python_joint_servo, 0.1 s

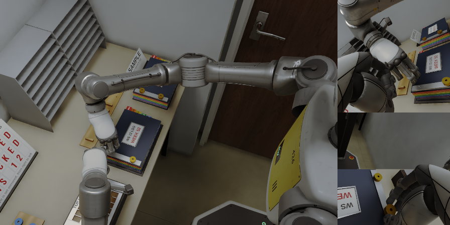R joints 61 20 -43 68 92 -97 -81, 646 -29 92, 0 0 -100, -69 73 0, 14, tips 16 36 133, 25 67 135, 6 65 134, -11 47 60. L joints 82 62 -110 106 -12 -1 98, 618 90 160, 13 -23 -96, -49 83 -27, 0, tips 25 -69 94, 24 -58 110, 6 -43 69, -11 -41 63. Torso joints 776. Base. Camera 346 483 1128, 12 -56 -82, -95 -31 8
right.servo_j([1.069, 0.351, -0.755, 1.180, 1.611, -1.699, -1.421])
right.gripper.move(0.014)
right.move_thumb(0.016, 0.036, 0.133)
right.move_index(0.025, 0.067, 0.135)
right.move_middle(0.006, 0.065, 0.134)
right.move_ring(-0.011, 0.047, 0.060)
left.servo_j([1.436, 1.080, -1.912, 1.857, -0.211, -0.016, 1.718])
left.gripper.move(0.000)
left.move_thumb(0.025, -0.069, 0.094)
left.move_index(0.024, -0.058, 0.110)
left.move_middle(0.006, -0.043, 0.069)
left.move_ring(-0.011, -0.041, 0.063)
torso.move(0.776)
base.move(0.000, 0.000, 0.000)

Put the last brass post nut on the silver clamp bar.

right.servo_j([1.092, 0.301, -0.781, 1.134, 1.609, -1.729, -1.499])
right.gripper.move(0.001)
right.move_thumb(0.015, 0.043, 0.131)
right.move_index(0.024, 0.063, 0.133)
right.move_middle(0.006, 0.062, 0.133)
right.move_ring(-0.011, 0.046, 0.060)
left.move_thumb(0.024, -0.065, 0.103)
left.move_index(0.023, -0.050, 0.075)
